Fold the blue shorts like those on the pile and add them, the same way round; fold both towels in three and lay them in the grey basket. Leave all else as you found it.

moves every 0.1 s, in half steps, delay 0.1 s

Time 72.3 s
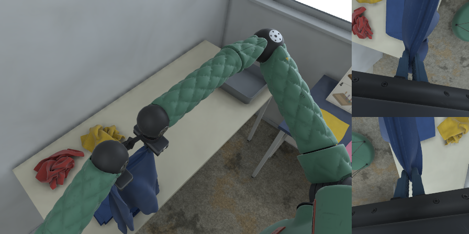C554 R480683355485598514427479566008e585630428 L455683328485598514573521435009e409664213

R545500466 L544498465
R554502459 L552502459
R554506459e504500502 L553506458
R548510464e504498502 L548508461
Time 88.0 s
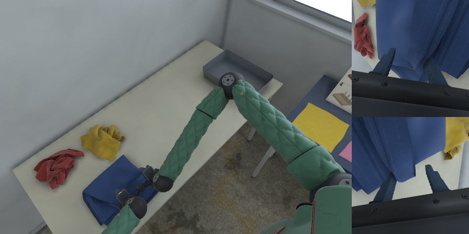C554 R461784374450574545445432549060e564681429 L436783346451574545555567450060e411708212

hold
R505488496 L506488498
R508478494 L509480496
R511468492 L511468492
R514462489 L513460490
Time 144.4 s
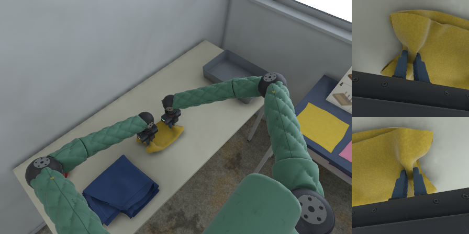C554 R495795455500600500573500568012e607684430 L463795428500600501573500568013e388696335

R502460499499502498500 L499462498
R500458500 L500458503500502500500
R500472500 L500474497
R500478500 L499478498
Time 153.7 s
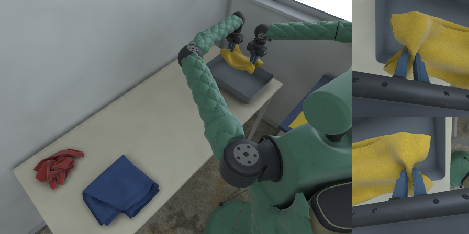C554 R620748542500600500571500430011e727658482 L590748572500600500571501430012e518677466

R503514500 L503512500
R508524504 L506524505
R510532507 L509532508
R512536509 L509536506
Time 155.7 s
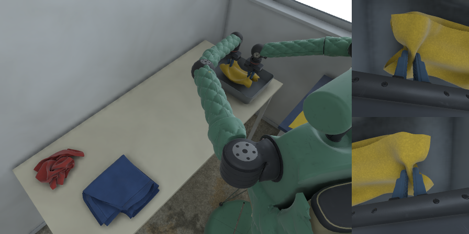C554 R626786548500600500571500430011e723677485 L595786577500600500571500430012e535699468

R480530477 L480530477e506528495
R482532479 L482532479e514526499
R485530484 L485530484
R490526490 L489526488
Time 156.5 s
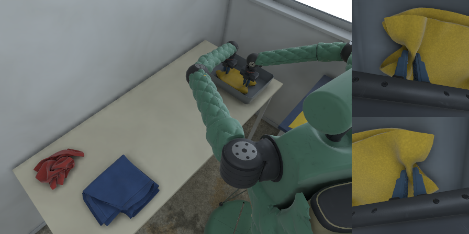C554 R621798543500600500571500430011e719684487 L590798573500600500571500430012e529704466

hold
hold
R499500498 L498502497
R499504498 L498504497
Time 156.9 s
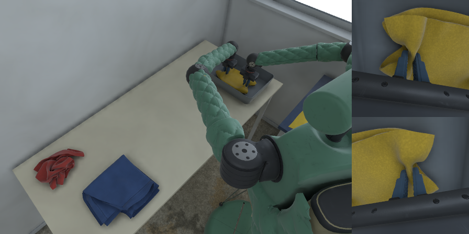C554 R621798543500600500571500430011e719684487 L590798573500600500571500430012e529704466

L499504496
hold
hold
R501502494500500500506 L496502498500500500505
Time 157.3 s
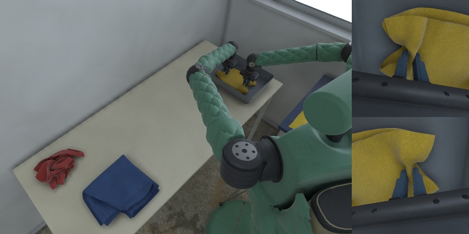C554 R621799543500600500571500430011e719684487 L590798573500600500571500430012e529705466

R504502492500500500510 L494502502500500500510
R506500491500500500505 L494502502500500500504
R506500491500500500505 L493500500500500500503
R506500491 L493498500
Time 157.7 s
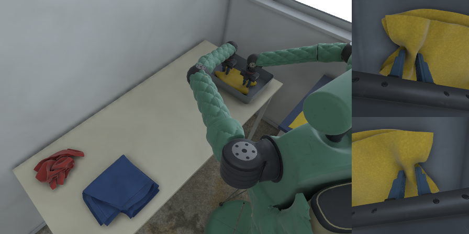C554 R621799542500600500571500430021e720684486 L590799573500600500571500430023e530705466

R506500491500500500515 L491498502500500500515
R507498492 L492498503
R505498494499500498509 L492498503500500500509
R504500492 L492498503
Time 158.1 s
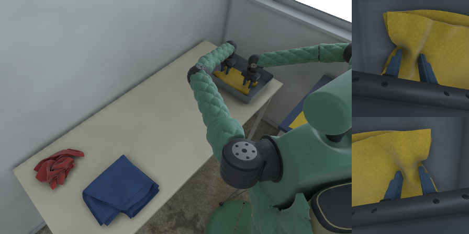C554 R623799541499600500571501430041e722684486 L588799575500600500571500430041e530705466

R503500490500500500508e488504504 L493498500500500500508
R506498491e488506504 L493498500
R506498491500500500509e494512502 L491498502500500500509
R506500491 L492498503
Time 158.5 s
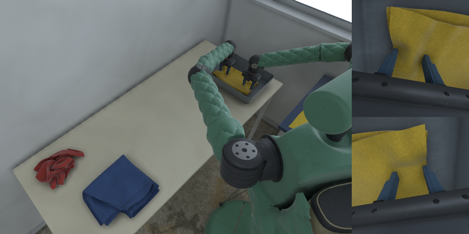C554 R624799539500600500571500430057e722683486 L587799576500600500571500430058e531705467

R504500492 L494498502
hold
hold
L498498497
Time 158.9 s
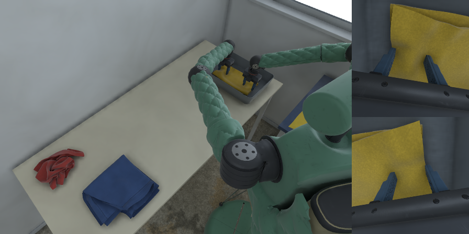C554 R625799539499600500571501430058e724683485 L586799577500600499571499430058e531706467

hold
R499494496 L498494497
R499480496 L498480497
R499462498 L498460497e524490505
R499440498 L498438497e518476507
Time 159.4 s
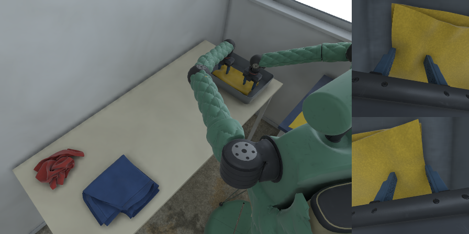C554 R625797538499600500571500430058e724682485 L586797577500600499571500430058e531706467

R499422496 L496420498e512472506
R500416493 L498414497e512474506
R498416494 L498416497e514474505
R499418496 L495420496500500500500e511474504
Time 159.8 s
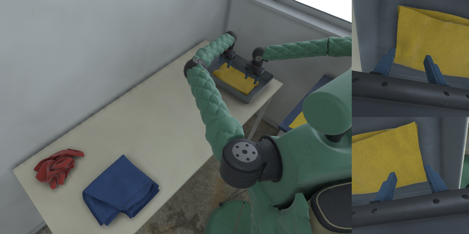C554 R625781538499600500571501430058e727674484 L586781577500600500571500430058e526696467

R498422494 L494422495e511476504
R494426489 L493426490e507476502
R490424483499498498500 L488424484500498500500
R488426477 L483426478
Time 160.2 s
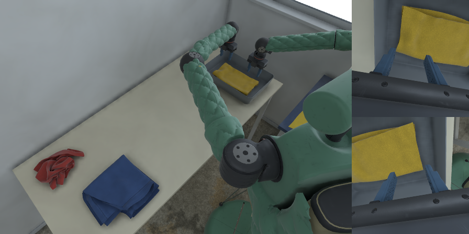C554 R624765537499600500571500430058e730666482 L585765576500600500571500430058e521687467

R484424472500498500500 L479422476
R484428465e494474499 L474428469500498500500e479474496
R482430463e490470500 L474428465e477470490
R477428460500498500500 L470430460e473470490
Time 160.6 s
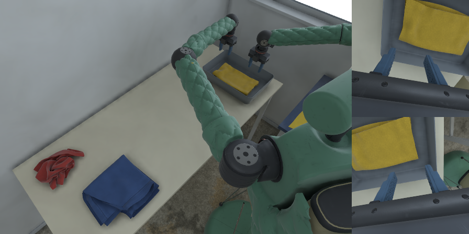C554 R621749530499600500572500431058e732659480 L580749570500600501572501431058e511678464

R475432456 L466432458499498498500
R472430453e482472503 L464430455
R473432450499498498500 L462432453
R476448455 L467446460
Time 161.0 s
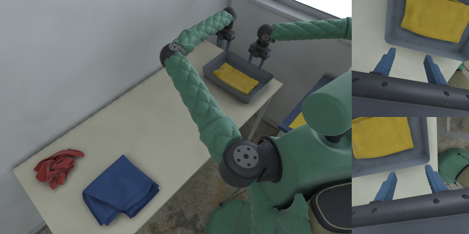C554 R616734521500600500573501432058e732651478 L573734561500600501573500432058e499669459

R483466468 L476466468498498501500
R490478483500500500500 L488478484
hold
hold
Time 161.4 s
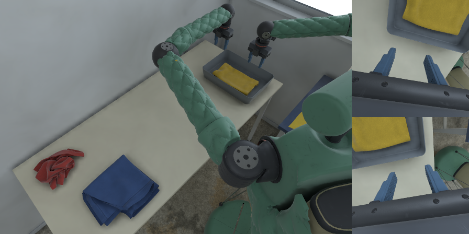C554 R613728516500600500573500432058e731646478 L569728556500600500574500432058e492664455

hold
hold
hold
L498494494
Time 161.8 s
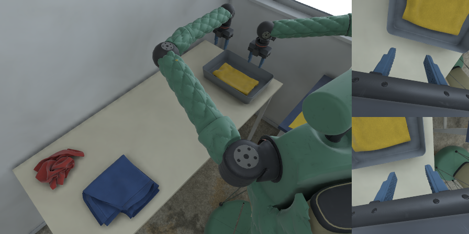C554 R613728516500600500573500432058e731646478 L569728556500600500574500432058e492664455

R499496496
L499496496
R498498497
hold
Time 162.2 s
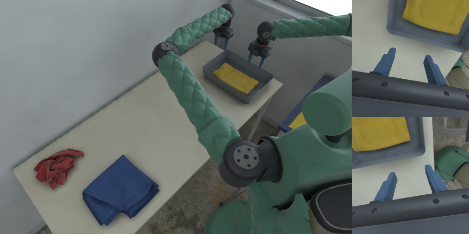C554 R613728516500600500573500432058e731646478 L569728556500600500574500432058e492664454

R498496497
B500501501
B498506503
B495514506
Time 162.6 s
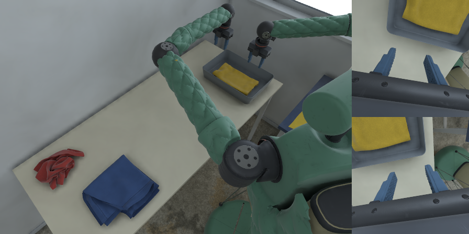C554 R612728515500600500574500432058e731646478 L568728556499600500574500433058e491664454

B492521510
B489527514
B487534517
B484541520
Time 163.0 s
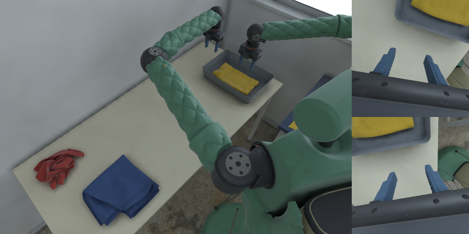C554 R596728509500600500576500435058e718646476 L551728548500600500576500435058e479664445

B482546523
B480550525
B478556528
B477558529
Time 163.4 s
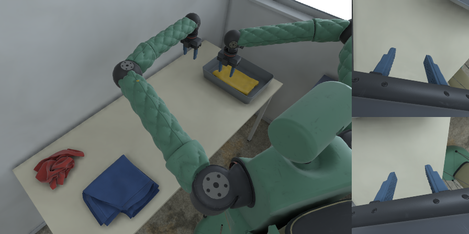C554 R565728495500600500580500440058e691646471 L517728531500600500580500441058e454664424

B475562531
B474564532
B474565533
B474566534
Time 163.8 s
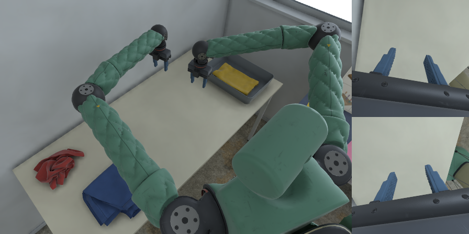C554 R526728474500600500586500448058e655646462 L475728504500600500586500448058e423664394

B474565533
B474564532
B475562531
B477559530
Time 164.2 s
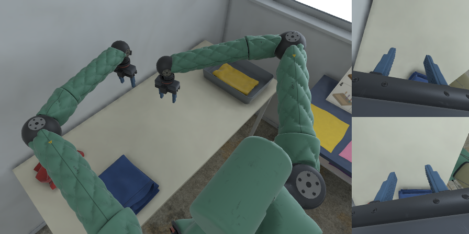C554 R487728447500600500590500457058e616646448 L434728473500600500590500457058e393664358

B478555528
B480551525
B482545523
B484539520
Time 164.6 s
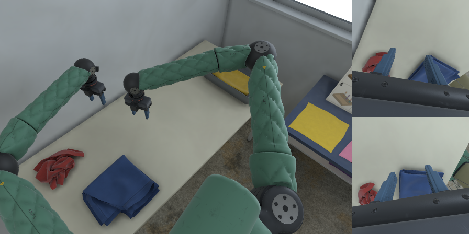C554 R457728422500600500593500464058e585646433 L401728444500600500593500464058e370664325

L506498501 B487534517
B490527513
B493519509
B495513507
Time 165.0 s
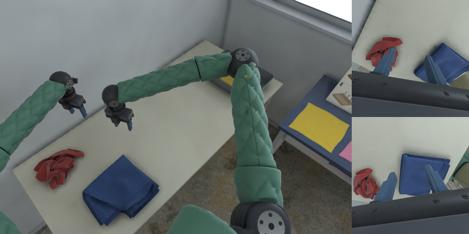C554 R441728407500600500595500469058e566646423 L384728425500600500595500469058e357664303

hold
hold
hold
hold
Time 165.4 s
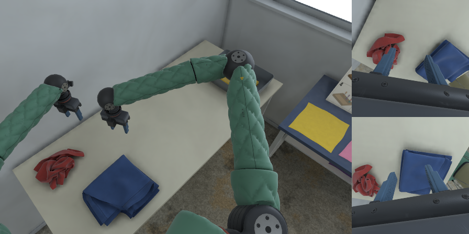C554 R438728405500600500595500469058e562646420 L381728423500600500595500470058e354664298

hold
hold
hold
hold
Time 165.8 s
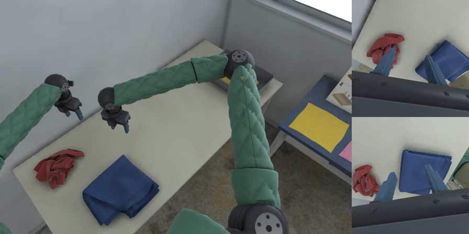C554 R438728405500600500595500469058e562646420 L382728423500600500595500470058e354664298

hold
R486506498500498500500 L486504488500496500500
R466516498500496500497 L466512478500492500497
R442526496500494500500 L443520468500486500500
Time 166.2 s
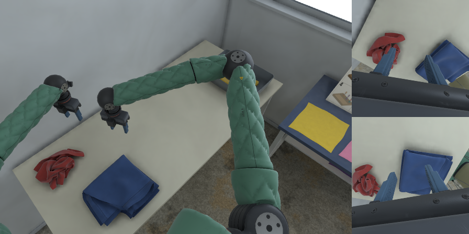C554 R437729405500600500596500470058e561647420 L380729421500600500596500472058e354664297

R428532497500494500500 L430526460500482500500e481524474
R423538497503494500500 L425530456502482499500e478524471
R426536498503492500497 L428528457502482499497e481524474
R429536498501492502500 L430526457500480500500e482528473
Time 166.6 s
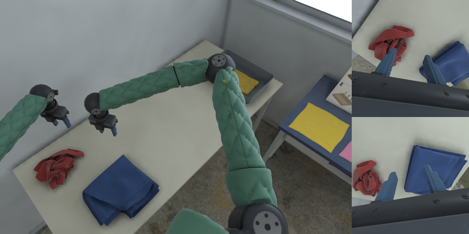C554 R421737405500600500597500475052e546651420 L365735414500600500599500484052e347667289

R427536499501492502500 L430526457500480500500e484528475
R427536499501492502500 L432528459500482500500e487524480
R427536499500492500497 L430528460498482501497
R426536501500492500500e410544480 L427528459500480500500
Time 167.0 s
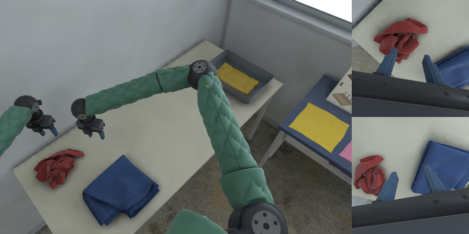C554 R405746405500600500598500481049e529657418 L349742405500600500600500498049e342670279

R427536499501494502500e412538476 L430528460501482502500
R427538499501494502500e412546473 L428528457501482502500
R427538499501492502496e416554471 L432528459500482500496
R428536501501492502500e415550466 L430526460500480500500
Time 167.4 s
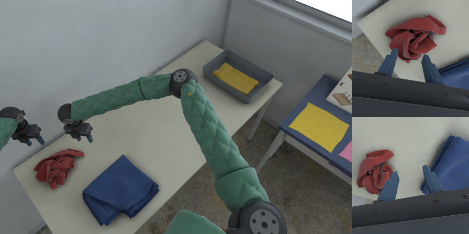C554 R388755406501600500599499486045e512663414 L332749396500600500599500512045e338674270

R431536501501492502500e415554463 L434528462498480501500
R446526501501494502500e430548467 L447520470500486500500
R462520499e443538470 L463514478501490502500
R483508500501498502500 L482504486
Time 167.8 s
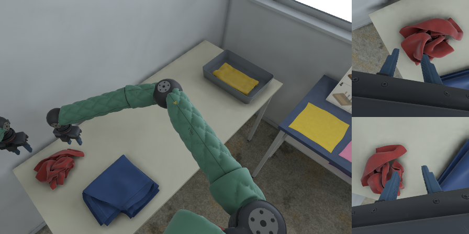C554 R374762406501600500600499491045e498671408 L319755389501600500597499525045e335676264

hold
R504494502
hold
hold
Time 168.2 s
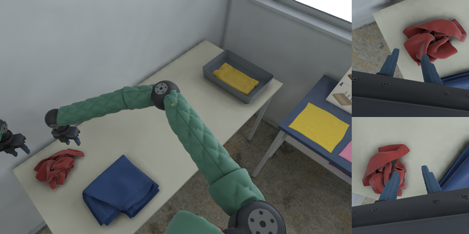C554 R372763406500600500600500492045e495672407 L317755388500600501597500526045e335677262

hold
R503498500 L503500500
R504498502 L504498502
hold
